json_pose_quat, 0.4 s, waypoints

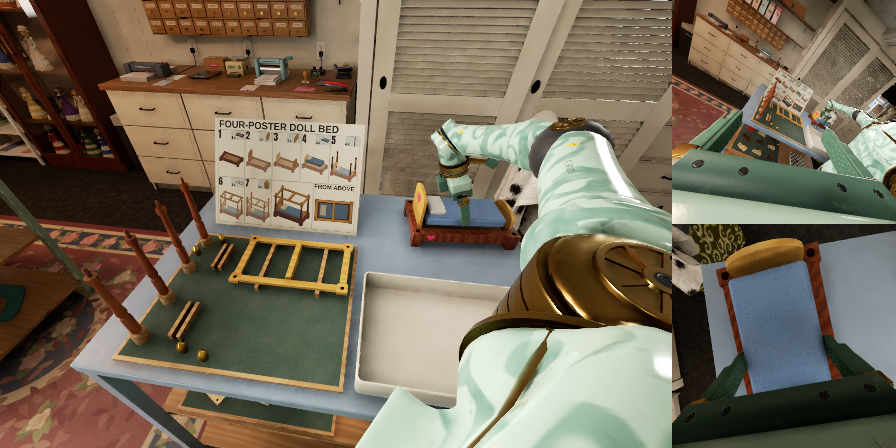R 296 -756 77, -27 -21 -94, -63 78 1, 102. L 353 404 368, 49 -86 -14, -78 -51 36, 110. Base. Head -48 40. Camera 130 -63 545, 51 -57 -64, -74 -67 0
{"right": {"position": [0.296, -0.756, 0.077], "rotation": [0.166, 0.330, -0.928, 0.055], "gripper": 0.102}, "left": {"position": [0.353, 0.404, 0.368], "rotation": [0.427, 0.711, -0.252, 0.499], "gripper": 0.110}, "base": [0.000, 0.000, 0.000], "head": [-0.838, 0.697]}

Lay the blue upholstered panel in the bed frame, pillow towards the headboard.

{"right": {"position": [0.296, -0.756, 0.071], "rotation": [0.166, 0.330, -0.928, 0.056], "gripper": 0.092}, "left": {"position": [0.353, 0.405, 0.368]}}
